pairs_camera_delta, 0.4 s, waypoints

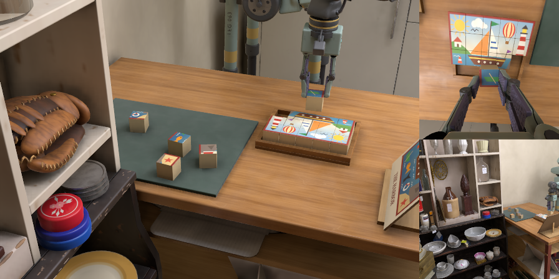R 250 -121 1256, 0 85 52, -96 -14 23, 37. Base. Camera 657, -1 -86 -52

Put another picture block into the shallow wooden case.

position x=+74 y=+13 z=-10 rotation rx=-0.1 ry=+4.3 rz=+2.6 grip=-5 | base forward=+0 left=+0 turn_left=+0.0
